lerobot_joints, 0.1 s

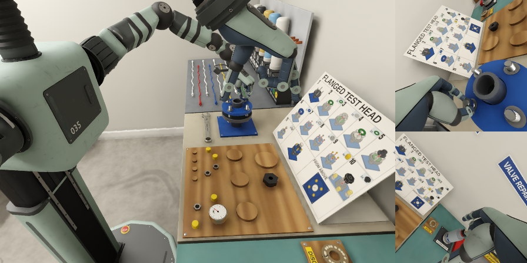R joints 149 21 64 95 71 -20 -18, 508 -104 427, -1 0 -100, 100 1 -1, 61, tips 13 -11 103, 13 89 104, 5 37 62, -9 34 56. L joints 126 60 12 72 6 -34 -85, 531 480 122, 1 -1 -100, -86 51 -1, 6, tips 14 -26 104, 13 -53 105, 5 -38 53, -8 -36 47. Torso joints 738. Base. Camera 464 -389 573, -14 79 -59, 99 13 -6
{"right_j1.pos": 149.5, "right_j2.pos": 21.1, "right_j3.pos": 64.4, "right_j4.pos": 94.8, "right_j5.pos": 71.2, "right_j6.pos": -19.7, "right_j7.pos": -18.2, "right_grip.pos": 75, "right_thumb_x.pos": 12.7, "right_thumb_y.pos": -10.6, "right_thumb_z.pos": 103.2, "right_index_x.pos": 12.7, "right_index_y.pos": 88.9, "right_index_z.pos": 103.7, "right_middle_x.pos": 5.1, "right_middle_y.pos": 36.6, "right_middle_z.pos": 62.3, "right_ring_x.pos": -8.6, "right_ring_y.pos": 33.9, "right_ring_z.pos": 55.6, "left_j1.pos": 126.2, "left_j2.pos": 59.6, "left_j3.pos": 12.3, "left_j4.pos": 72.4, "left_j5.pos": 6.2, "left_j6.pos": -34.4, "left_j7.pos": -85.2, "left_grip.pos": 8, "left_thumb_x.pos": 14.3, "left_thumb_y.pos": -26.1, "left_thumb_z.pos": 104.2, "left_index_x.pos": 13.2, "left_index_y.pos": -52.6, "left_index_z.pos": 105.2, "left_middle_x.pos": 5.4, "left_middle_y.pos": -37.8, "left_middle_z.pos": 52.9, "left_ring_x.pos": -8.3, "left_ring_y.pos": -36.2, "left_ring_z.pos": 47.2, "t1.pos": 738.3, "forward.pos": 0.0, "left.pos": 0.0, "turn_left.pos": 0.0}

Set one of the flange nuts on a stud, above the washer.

{"right_j1.pos": 149.6, "right_j2.pos": 21.1, "right_j3.pos": 64.4, "right_j4.pos": 94.9, "right_j5.pos": 71.3, "right_j6.pos": -19.8, "right_j7.pos": -18.1, "right_grip.pos": 75, "right_thumb_x.pos": 12.7, "right_thumb_y.pos": -10.6, "right_thumb_z.pos": 103.3, "right_index_x.pos": 12.8, "right_index_y.pos": 88.0, "right_index_z.pos": 104.2, "right_middle_x.pos": 5.0, "right_middle_y.pos": 36.7, "right_middle_z.pos": 62.3, "right_ring_x.pos": -8.3, "right_ring_y.pos": 33.6, "right_ring_z.pos": 55.9, "left_j1.pos": 123.6, "left_j2.pos": 58.6, "left_j3.pos": 12.5, "left_j4.pos": 68.7, "left_j5.pos": 3.2, "left_j6.pos": -40.7, "left_j7.pos": -88.6, "left_grip.pos": 5, "left_thumb_x.pos": 13.3, "left_thumb_y.pos": -26.1, "left_thumb_z.pos": 104.2, "left_index_x.pos": 13.2, "left_index_y.pos": -53.6, "left_index_z.pos": 105.2, "left_middle_x.pos": 5.4, "left_middle_y.pos": -37.8, "left_middle_z.pos": 52.8, "left_ring_x.pos": -8.3, "left_ring_y.pos": -36.2, "left_ring_z.pos": 47.2, "t1.pos": 738.1, "forward.pos": 0.1, "left.pos": 0.0, "turn_left.pos": 0.0}
